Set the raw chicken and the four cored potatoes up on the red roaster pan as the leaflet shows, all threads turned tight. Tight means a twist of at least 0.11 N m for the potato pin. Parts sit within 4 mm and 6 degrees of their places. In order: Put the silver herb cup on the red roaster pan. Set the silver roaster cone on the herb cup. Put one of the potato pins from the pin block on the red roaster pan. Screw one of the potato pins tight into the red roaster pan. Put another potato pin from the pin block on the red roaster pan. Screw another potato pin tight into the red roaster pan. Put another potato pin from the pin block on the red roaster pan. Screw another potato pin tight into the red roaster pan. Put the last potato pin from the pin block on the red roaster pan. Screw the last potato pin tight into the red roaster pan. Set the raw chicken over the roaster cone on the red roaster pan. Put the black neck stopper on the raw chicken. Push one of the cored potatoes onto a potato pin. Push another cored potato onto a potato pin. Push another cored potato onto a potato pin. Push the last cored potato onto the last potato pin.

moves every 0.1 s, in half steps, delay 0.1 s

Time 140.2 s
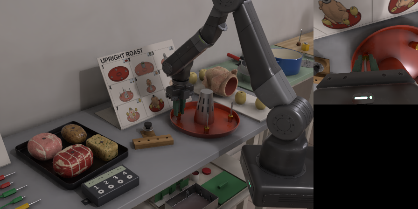C526 R530676600500600500592500539021e564544554

R500502498502614500500
R500502498502614500500
R500502498500614500500
R498502498500616500500
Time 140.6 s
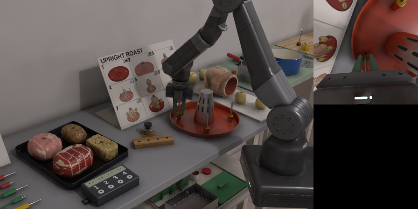C526 R530676600500600500591500458021e564544554

R498502498500616500500
R498502498500614500500
R498502498500614502500
R498502500500616502500
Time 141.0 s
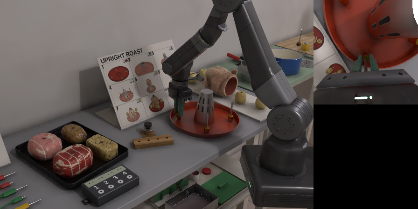C526 R530676600500600500529500404021e564544554

R498502500500616500500
R498502500500614500500
R498502500500614500500
R498502500502616502500
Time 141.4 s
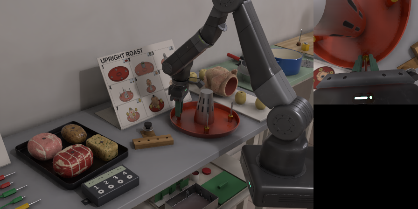C526 R530676600501600499448500415021e564545555

R498502502502616502500
R500502502500614500500
R500502502500614500500
R500502502502614500500
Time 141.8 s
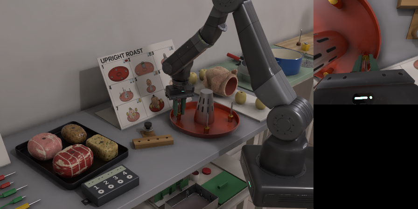C526 R530676600500600499402500482021e564545555

R500502502502616500500
R500502500502616500500
R502502500502614500500
R502502500502614500500
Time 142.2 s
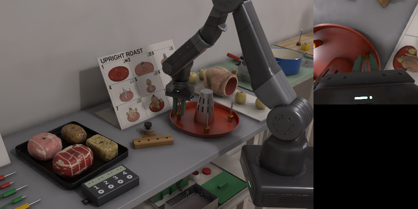C526 R530676600500600500421500562021e564545555

R502504500500616500500
R502504500500616500500
R502504500502614500500
R502504498502614500500
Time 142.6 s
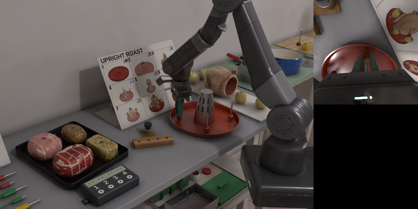C526 R530677600500600500494500600021e564545555

R502504498500608500500
R502504498500568500500
R502504498500526500500
hold
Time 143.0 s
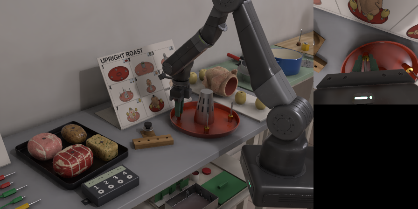C526 R530677600500600500543500590021e564545555

hold
R502498498
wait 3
R502498498500500500511
hold
hold
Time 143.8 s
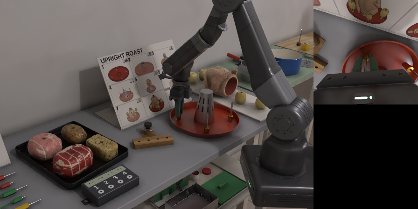C526 R530677600500600500544500590021e564544554

hold
hold
hold
R500500498500496500500
R502502498500462500500
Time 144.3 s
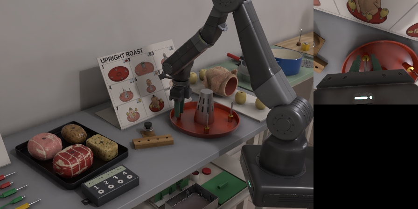C526 R530676600500600500544500590032e564545555

R502502498500418500500
R502502498500394500500
R502500498500388500500
R502498498500386502500
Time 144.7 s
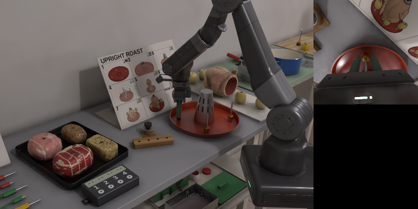C526 R530677600500600500485500599032e564545555

R502498500500386502500
R502498500500386500500
R502498498500386500500
R502498498500386500500
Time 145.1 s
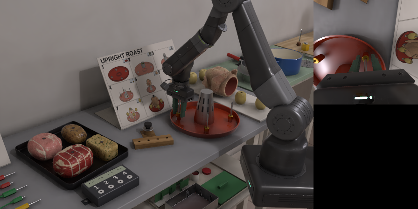C526 R530677600500600500416500554032e564545555

R502500498500386500500
R500500498500386500500
R500498498500386500500
R502498498500386500500
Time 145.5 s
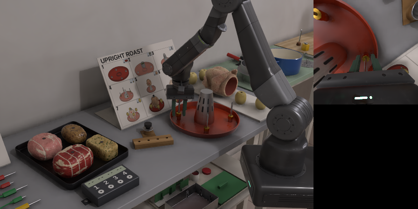C526 R530677600500600500404500473032e564545555

R502498498500386500500
R502498498500386500500
R502498498500388500500
R502498498500388500500
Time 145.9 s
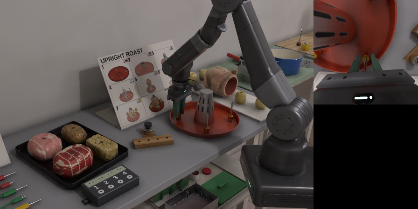C526 R530677600500600500457500410032e564545555

R502498498500386500500
R502498498500386502500
R502500498500386502500
R502500498500386500500
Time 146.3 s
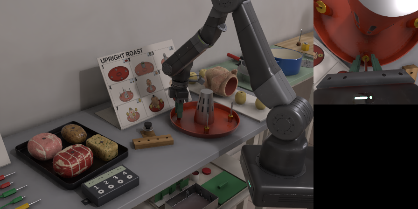C526 R530677600500600500538500408032e564545555

R500498498500386500500
R500498500500386500500
R502498500500386500500
R502498498500386500500
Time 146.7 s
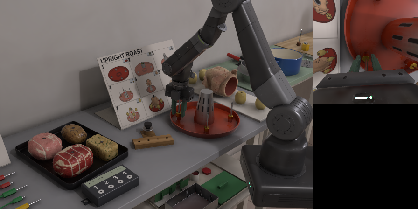C526 R530677600500600500595500467032e564545555

R502498498500386502500
R502498498500386502500
R502498498500390500500
R502498498502424500500
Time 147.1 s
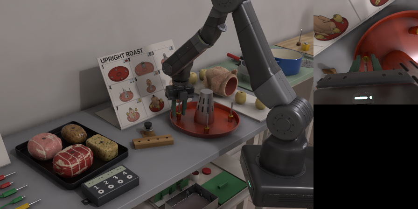C526 R530677600500600500587500549032e564545555

hold
R502498498500494500500
hold
hold
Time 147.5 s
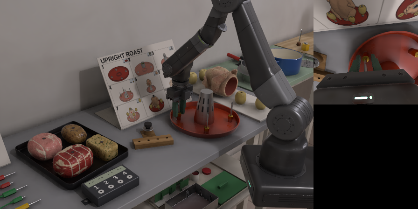C526 R530677600500600500573500568032e564545555

R502500498500502500485
hold
hold
hold
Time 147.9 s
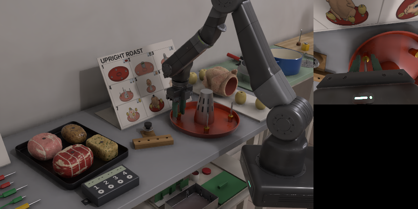C526 R530677600501600500574500568024e564545555

hold
hold
R502498498500502502500
R502498498500538502500
R502498498500582500500
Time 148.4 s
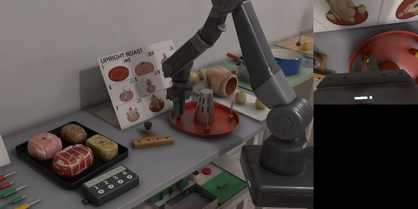C526 R530677600500600500580500559021e564545555

R502498498500606500500
R500498498500612500500
R500498498500614500500
R500498498500614500500
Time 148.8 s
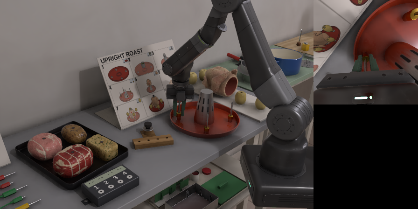C526 R530677600500600500598500482021e564545555

R500498498500614500500
R500498498500614500500
R500498498500614500500
R498498498500614500500
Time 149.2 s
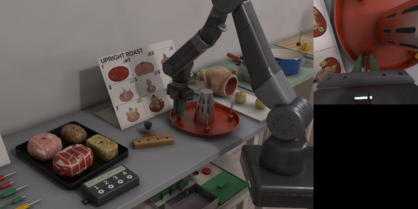C526 R530677600500600500552500415021e564545555

R498498498500614500500
R498498498500614500500
R498498498500614500500
R498498500500614500500
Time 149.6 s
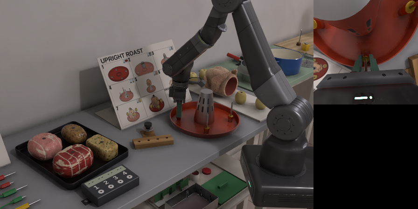C526 R531677600500600500471500404021e564545555

R498498500500614500500
R498498500502614502500
R498498500502614502500
R498498500502614500500
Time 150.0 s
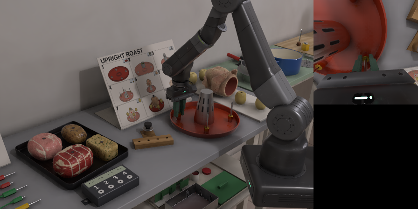C526 R530677600500600500409500459021e564545555

R498498500500614500500
R500498500500614502500
R500498500502614502500
R500498500502614500500
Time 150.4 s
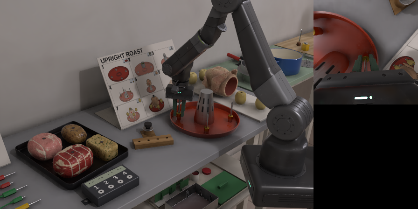C526 R530677600500600500409500541021e564545555

R500498500500614500500
R500498500500614500500
R500498500502614500500
R500498500502614500500
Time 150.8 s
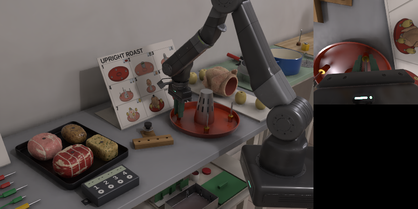C526 R530678600500600500470500595021e563545555

R502498500500614500500
R502498500500610500500
R502498500502576500500
hold
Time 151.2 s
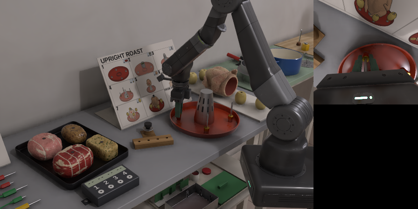C526 R530678600500600500542500591021e563545555

R502498498500506500500
hold
hold
R502498498500500500511
hold
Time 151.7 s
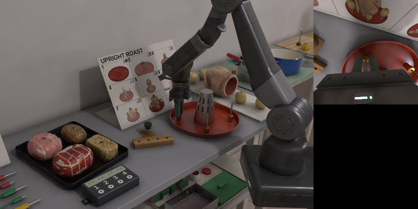C526 R530678600500600500544500590021e563545555

hold
hold
R502498498500496500500
R502498498500462500500
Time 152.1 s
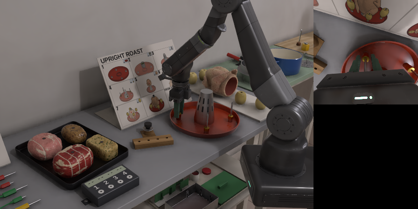C526 R530678600500600500544500590032e563545555

R502498498500418502500
R500498498500392502500
R502498498500386500500
R502498498500386500500
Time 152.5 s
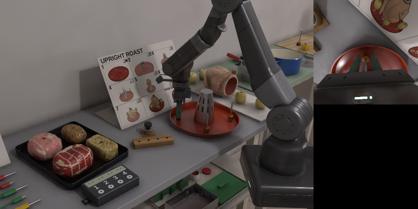C526 R530677600500600500485500599032e564545555

R502500498500386500500
R502498500500386500500
R502498498500386500500
R502498498500386502500
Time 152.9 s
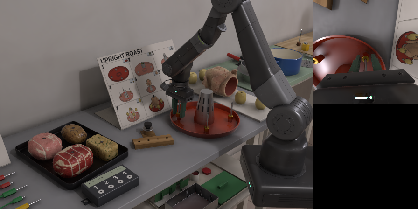C526 R530677600500600500416500554032e563545555

R502498498500386500500
R502498498500386500500
R500500498500386500500
R502500498500386500500
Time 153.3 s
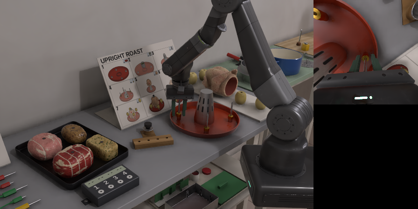C526 R530677600500600500404500473032e563545555

R502498498500386500500
R502498498500386500500
R502498498500386500500
R502498498500386500500
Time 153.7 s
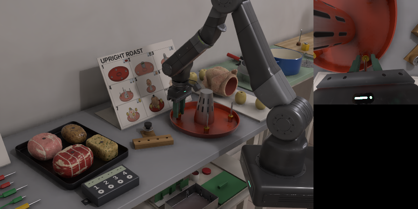C526 R530678600500600500457500410032e563545555

R502498498500386500500
R502498498500386500500
R502498498500386502500
R502498498500386502500
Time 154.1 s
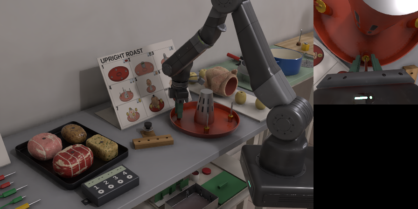C526 R530677600500600500539500408032e564545555

R502498500500386500500
R500498498500386500500
R500500498500386500500
R502498498500386500500
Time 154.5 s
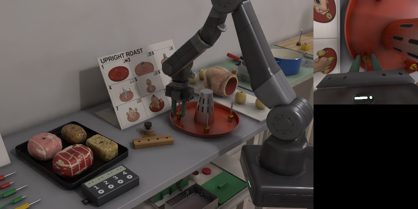C526 R530677600500600499595500468032e563545555

R502498498500386500500
R502498498500386502500
R502498498500390502500
R502498498500426500500
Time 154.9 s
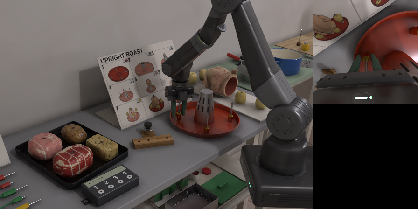C526 R530677600500600500587500550032e564545555

R502498498500468500500
hold
hold
R502500498500502500485
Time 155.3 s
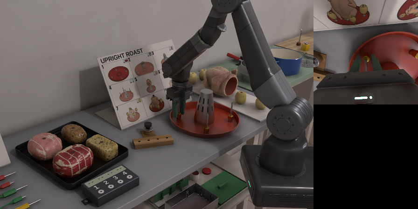C526 R530677600500600500572500569032e564545555

hold
hold
hold
hold
